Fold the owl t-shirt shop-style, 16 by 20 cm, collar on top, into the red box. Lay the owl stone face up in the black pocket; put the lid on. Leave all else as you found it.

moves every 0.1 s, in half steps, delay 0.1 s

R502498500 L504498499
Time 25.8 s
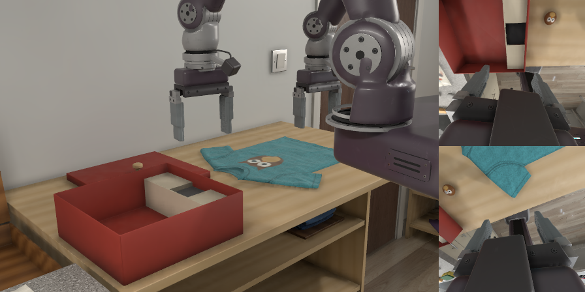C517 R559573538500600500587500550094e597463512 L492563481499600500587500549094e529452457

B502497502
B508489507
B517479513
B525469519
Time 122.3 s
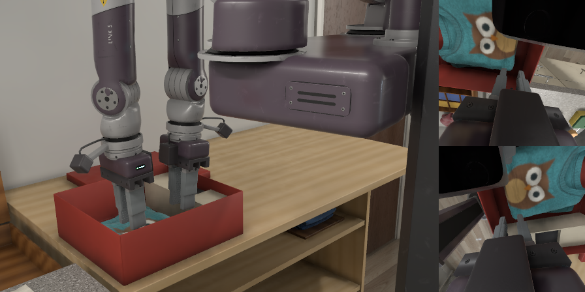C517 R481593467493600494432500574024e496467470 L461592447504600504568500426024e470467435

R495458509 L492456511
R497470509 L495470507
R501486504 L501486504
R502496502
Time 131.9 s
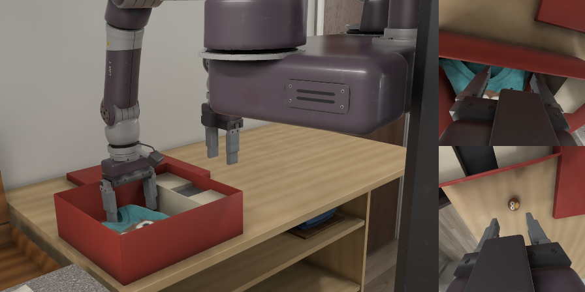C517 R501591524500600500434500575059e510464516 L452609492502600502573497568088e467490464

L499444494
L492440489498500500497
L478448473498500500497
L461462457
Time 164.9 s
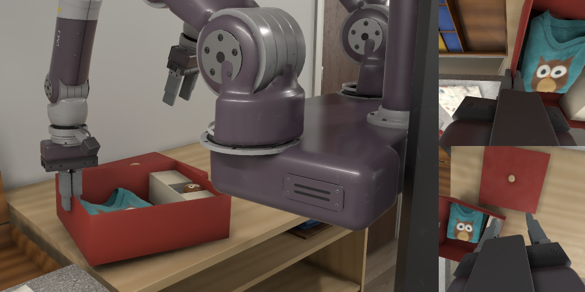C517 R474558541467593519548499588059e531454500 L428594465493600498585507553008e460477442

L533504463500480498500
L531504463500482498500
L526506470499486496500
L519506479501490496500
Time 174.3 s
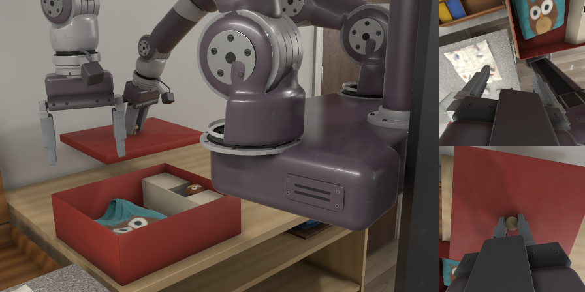C517 R442580560467593518548500588026e510490514 L449558430500600500595500531093e484444412

hold
hold
R508496485
R511496468
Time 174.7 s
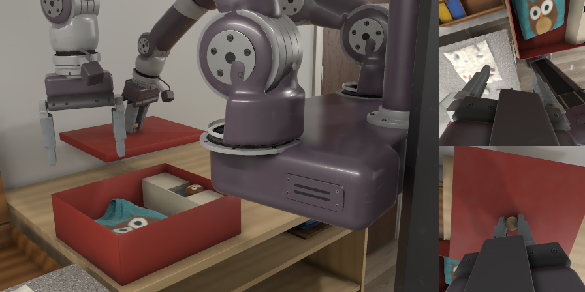C517 R442580560467593518548500588026e510490514 L449558430500600500595500531093e484444412

R515496449
R517496439
R519498436
R519498436
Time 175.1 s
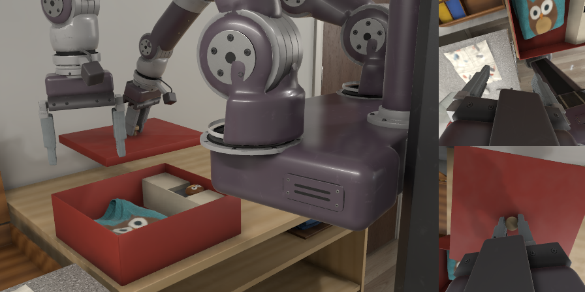C517 R444579550467592519548500588026e510483509 L449558430500600500595500531093e484444412

R519498436500498500500
R520498434
R520498434
R518498435498498498500
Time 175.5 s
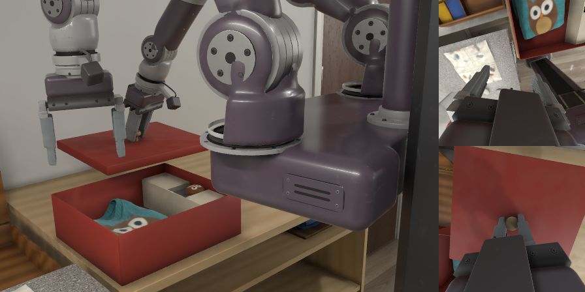C517 R447579536466592519547500588026e510476502 L449558430500600500595500531093e484444412

R518498435
R519498436
R519498436
R519498436500498500500
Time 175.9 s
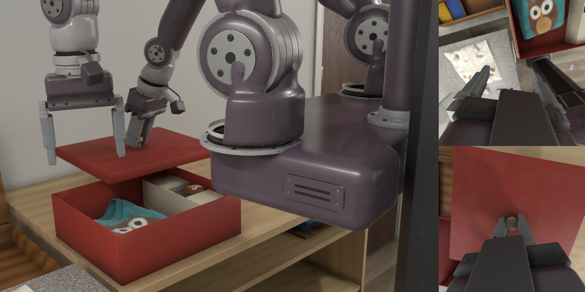C517 R451579522466593518547500588026e511471495 L449558430500600500595500531093e484444412

R519498436
R520500434
R520500434
R520500434
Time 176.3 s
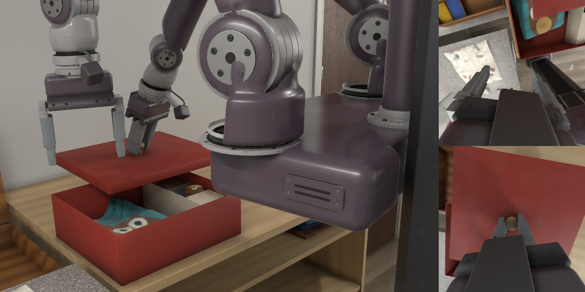C517 R454579509466593518546500589026e513469487 L449558430500600500595500531093e484444412

R522500434500498500500
R522500434
R520500434
R519500436e509498466
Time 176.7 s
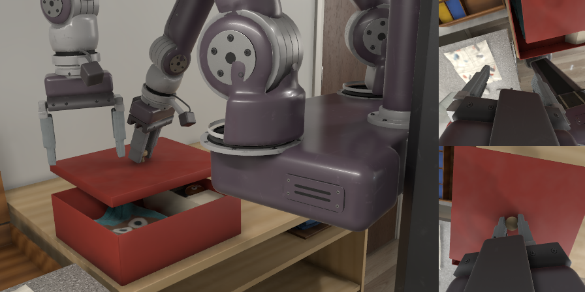C517 R458579494466592518545499589026e517469478 L449558430500600500595500531093e484444412

R517508441
R518516445498498500500
R514520459
R509518478
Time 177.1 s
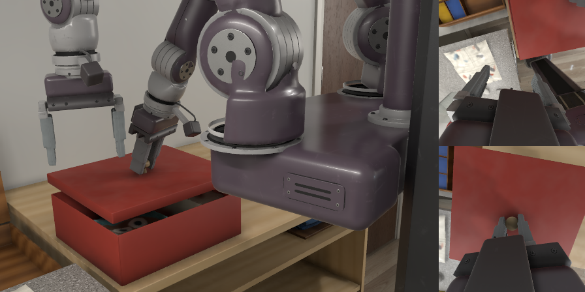C517 R461581481466592517545500589026e520470471 L449558430500600500595500531093e483444412

R507512491
hold
hold
hold
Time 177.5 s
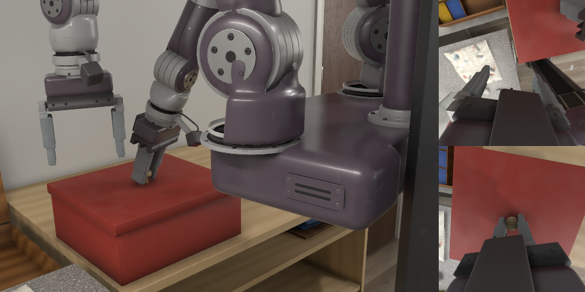C517 R462584478466593517545500590026e520473469 L449558430500600500595500531093e483444412

hold
hold
R502498502
hold
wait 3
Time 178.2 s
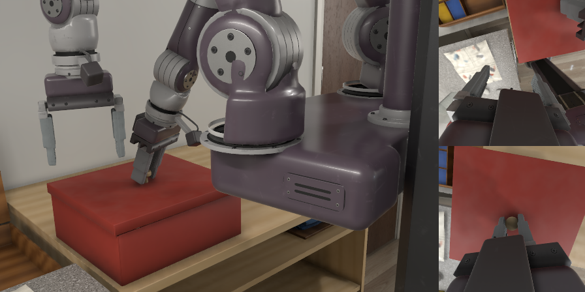C517 R462584478466593517545500590026e520473469 L449558430500600500595500531093e483444412

R504498499500498500500
R504500499
R504504499
R504506499
R504504499
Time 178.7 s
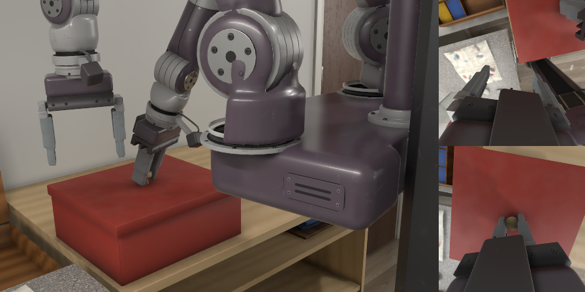C517 R462585478466593516544500590026e520473469 L449558430500600500595500531093e483444412

R504504499
R502504500
hold
hold
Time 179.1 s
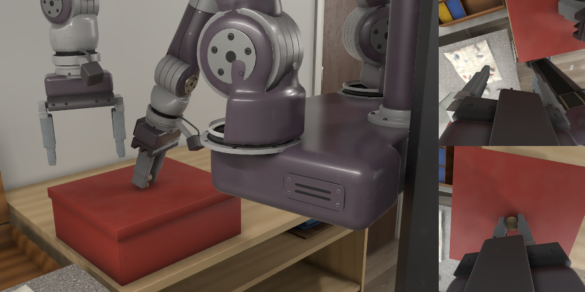C517 R462587478466593516544500590026e520475469 L449558430500600500595500531093e483443412

R504498501
hold
hold
R502500500
R502504500
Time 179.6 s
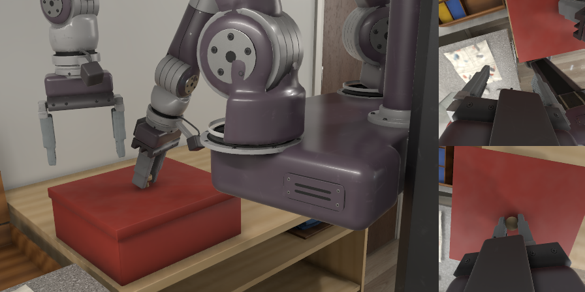C517 R462587478466593516544500590026e520475469 L449558430500600500595500531093e483443412

R502506500
R504504499
R504504499
R504504499
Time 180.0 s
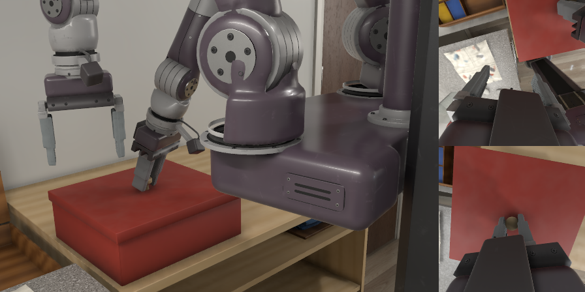C517 R462588478466593516544500590026e519476469 L449558430500600500595500531093e483444412

R504504499
R502502500
R502502500
R502504502
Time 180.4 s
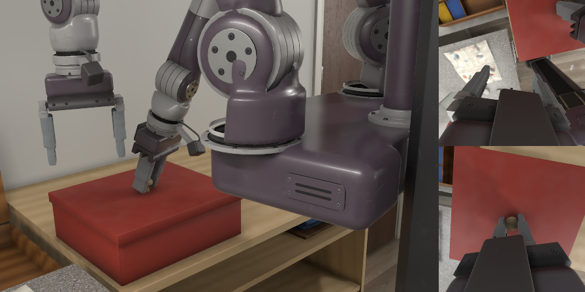C517 R462589478466593516544500590027e519477469 L449558430500600500595500531093e483443412

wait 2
R500506502
R498510502
R498512502
R496514503
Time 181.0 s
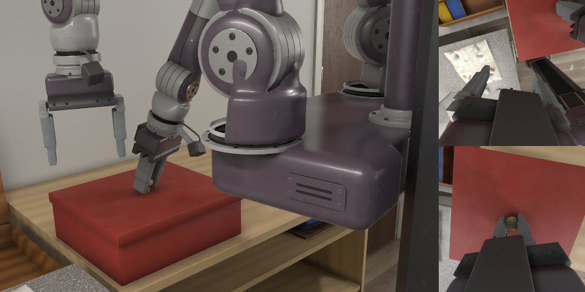C517 R462589478466592516544500590027e519477469 L449558430500600500595500531093e483443412

hold
hold
R498506502
R502500502500500498523
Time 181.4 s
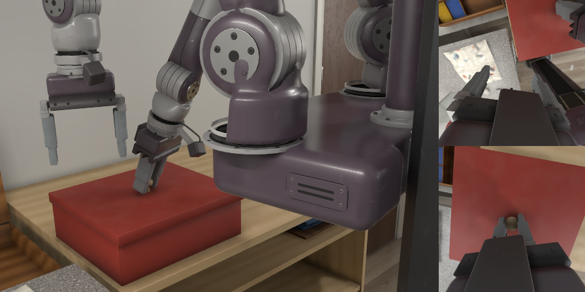C517 R462589478465592517544500590027e519478469 L449558430500600500595500531093e483444412

R502498500
hold
hold
R504498501500500500510
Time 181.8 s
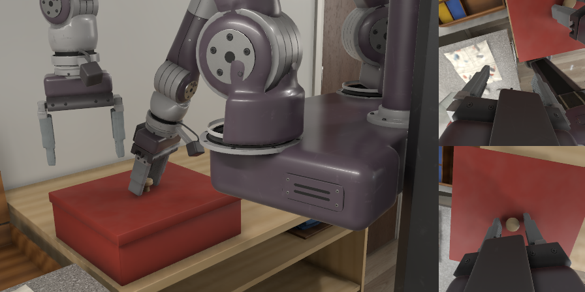C517 R462589478466593516544500590049e519477469 L448558430500600500595500531093e483444412

hold
hold
R502498500
R504494499500500500505
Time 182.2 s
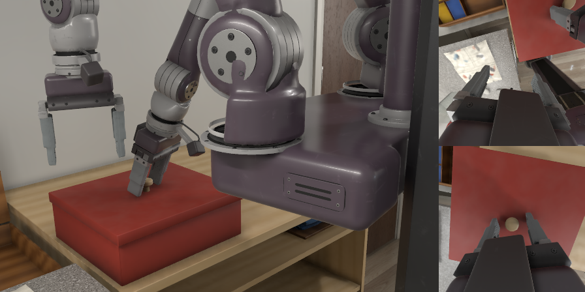C517 R462589478467593516544500590059e519477469 L449558430500600500595500531093e483444412

R506480497
R507462495500500502508
R513444492
R519432493500500500505
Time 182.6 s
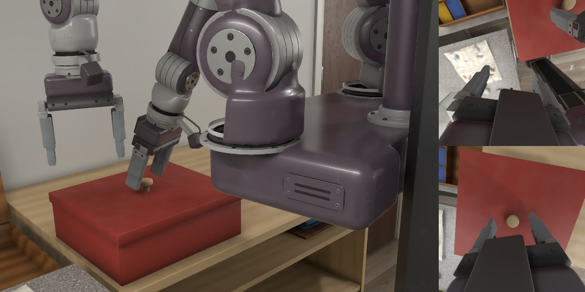C517 R463584478466593517544500590072e521474469 L449558430500600500595500531093e483443412

R531432507
R542440522500500498503
R551448533
R556454536
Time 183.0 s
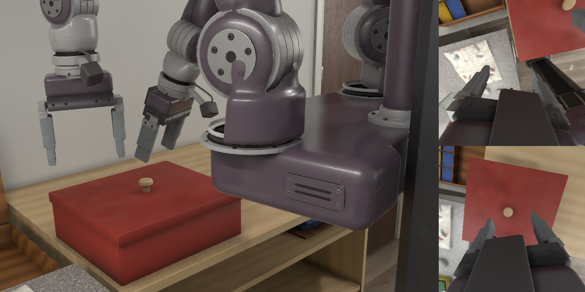C517 R469570480466593516543500590080e528461470 L449558430500600500595499531093e483444412

R558456538
R558458538500502500505
R556458538
R557458540502500500503
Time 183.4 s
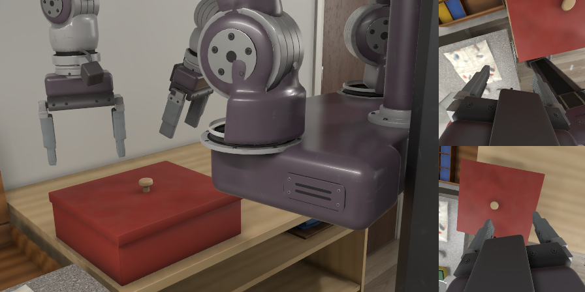C517 R481561487466593516544501590085e540451473 L449558430500600500595500531093e483444412

R557458540
R554460536
R545468530
R532478522
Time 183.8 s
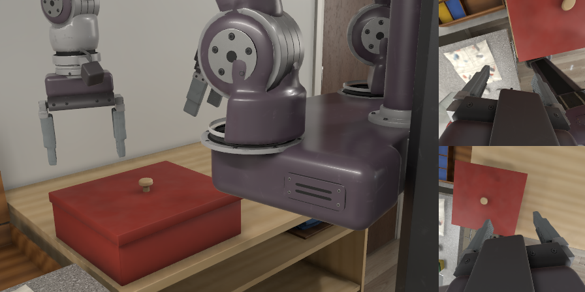C517 R492552495465592516543500590088e550443476 L449558430500600500595500531093e483444412

R516488512
hold
hold
R502498500
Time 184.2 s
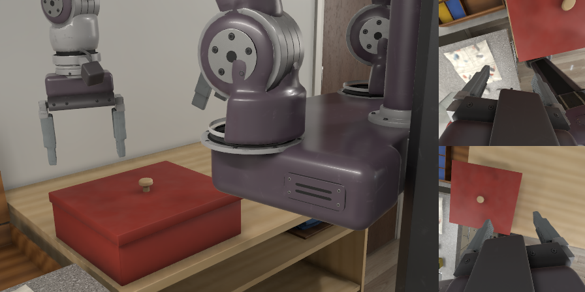C517 R495550497466593517543500590088e553440476 L449558430500600500595500531093e483444412

hold
hold
hold
hold
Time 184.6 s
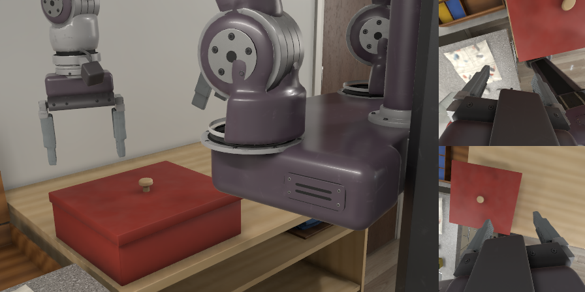C517 R495550497466593517544500590088e553440476 L449558430500600500595500531093e483444412

hold
hold
hold
hold
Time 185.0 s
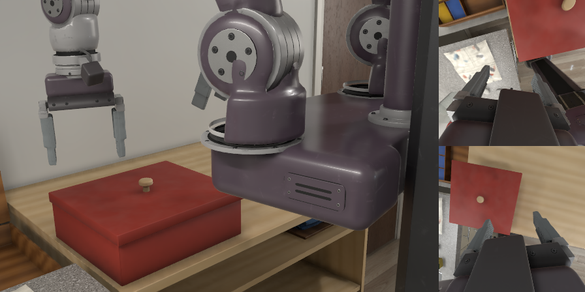C517 R495550497466593517544500590088e553440476 L449558430500600500595500531093e483444412

done
